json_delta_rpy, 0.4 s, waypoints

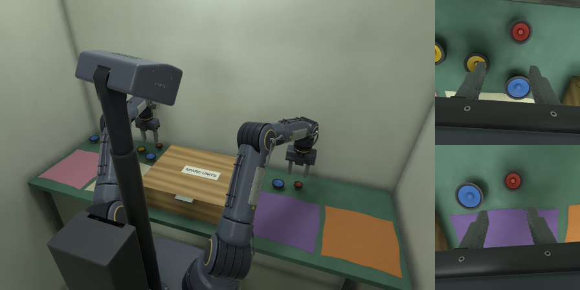R 571 -341 114, 8 0 -100, 0 -100 0, 52. L 633 396 90, 7 1 -100, 1 -100 -1, 58. Base. Camera -417 -340 846, 79 28 -54, 34 -94 0

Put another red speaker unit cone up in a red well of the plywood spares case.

{"right": {"position": {"x": -100.1, "y": 39.1, "z": 42.1}, "rotation": {"roll": -0.1, "pitch": -5.3, "yaw": 0.0}, "grip": 0.80}, "left": {"position": {"x": 29.3, "y": -113.4, "z": 3.3}, "rotation": {"roll": -0.3, "pitch": -0.9, "yaw": 0.0}}}
